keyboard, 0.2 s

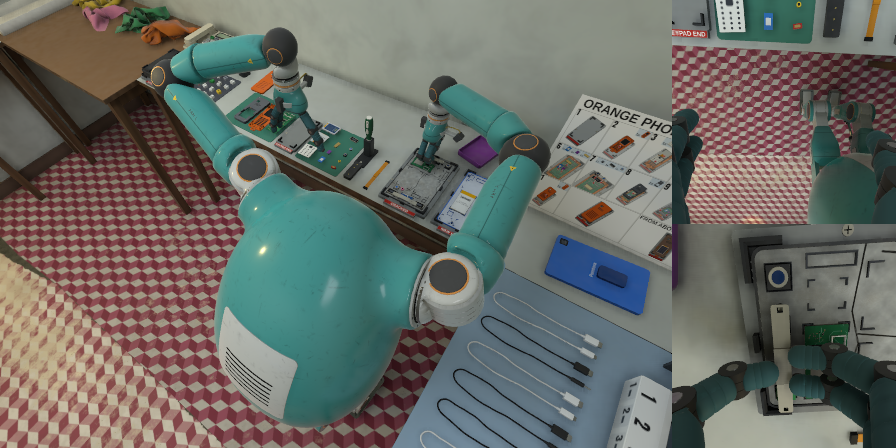R 238 814 797, 0 100 -1, -60 0 -80, 6, tips 0 -12 130, 12 11 131, -12 11 131. L -140 628 713, 0 100 0, 80 0 -59, 126, tips 0 75 145, 12 -74 147, -12 -74 147. Base. Camera 827, -5 82 57, 100 6 0

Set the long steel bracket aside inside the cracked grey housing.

R> a4 r7 s5 x6
